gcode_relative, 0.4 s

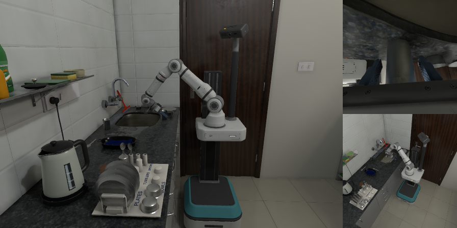R -168 -400 884, -35 61 -71, -87 -49 0, 72. Base. Camera 1587 -224 1419, -96 -6 -29, -6 100 -2

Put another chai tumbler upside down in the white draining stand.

G91 G1 X-1.2 Y1.4 Z-1.9
